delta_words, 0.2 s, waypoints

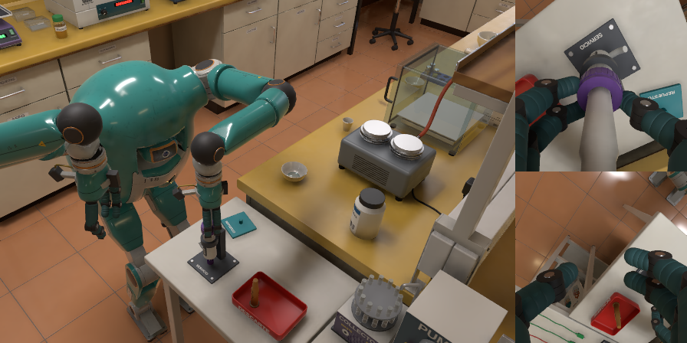R -283 667 636, 0 100 0, 7 0 100, 39, tips 0 -29 145, 12 28 146, -12 28 146. L -87 814 775, 0 100 0, -19 0 98, 27, tips 0 23 145, 12 -25 147, -12 -18 146. Base. Camera 968, 2 64 77, 100 -3 0

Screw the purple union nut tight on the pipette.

R left 1 close 1t500500500i500500500m500500500 L left 4 cw 4 close 15t500481492i500519494m500510496 B500500500
